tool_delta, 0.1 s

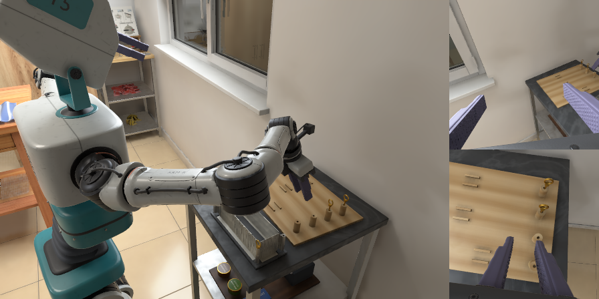R 243 587 756, 37 91 18, 44 0 -90, 36. L -289 255 1129, 90 42 11, 12 1 -99, 128. Base. Camera 719, 0 50 86, 100 0 0

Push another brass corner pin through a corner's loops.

R533523514499502502502 L500500500
